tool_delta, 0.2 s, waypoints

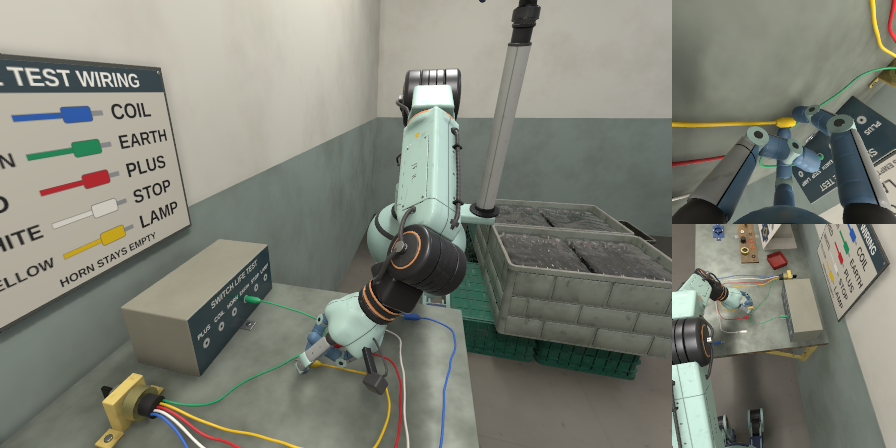R -41 395 394, -60 79 14, -76 -61 19, 28, tips 0 28 102, 16 10 147, -16 10 146. Base. Camera 1204, -1 38 93, 100 2 0

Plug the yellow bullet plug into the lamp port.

R500500500500500500482i486492495m513492496 B500500500
